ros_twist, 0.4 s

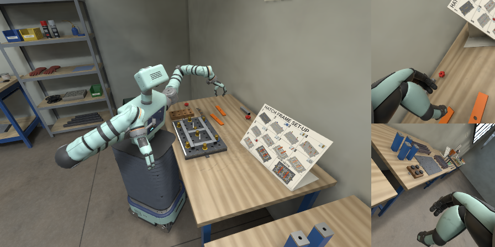R 363 -378 240, 0 -1 -100, 76 -65 1, 45, tips 13 10 104, 18 68 105, 3 68 105. L 407 450 194, -1 -1 -100, -91 -42 1, 36, tips 13 -16 104, 18 -64 105, 3 -65 105. Base. Camera 750 -777 762, -39 74 -54, 90 44 -5

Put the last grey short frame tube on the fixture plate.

right_twist: {linear: {x: 0.000, y: 0.000, z: 0.000}, angular: {x: 0.00, y: 0.00, z: 0.00}}
right_gripper: {position: 0.045}
right_thumb: {thumb_x: 0.000, thumb_y: 0.000, thumb_z: 0.000}
right_index: {index_x: 0.000, index_y: 0.000, index_z: 0.000}
right_middle: {middle_x: 0.000, middle_y: 0.000, middle_z: 0.000}
left_twist: {linear: {x: 0.127, y: 0.192, z: -0.127}, angular: {x: 0.00, y: 0.00, z: 0.26}}
left_gripper: {position: 0.040}
left_thumb: {thumb_x: 0.000, thumb_y: 0.000, thumb_z: 0.000}
left_index: {index_x: 0.000, index_y: 0.000, index_z: 0.000}
left_middle: {middle_x: 0.000, middle_y: 0.000, middle_z: 0.000}
cmd_vel: {linear: {x: 0.000, y: 0.000}, angular: {z: 0.000}}
